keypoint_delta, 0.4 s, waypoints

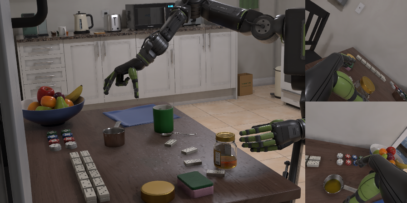R -128 331 1521, -18 94 -29, -98 -14 15, 96, tips 15 -9 124, 24 103 125, 6 104 126, -10 41 66, -22 39 59. L 266 390 1188, -87 20 45, 48 12 87, 96, tips 15 12 123, 21 -106 124, 4 -107 125, -13 -107 122, -28 -104 102. Camera 507, -1 24 97, 100 4 0

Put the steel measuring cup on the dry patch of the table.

done
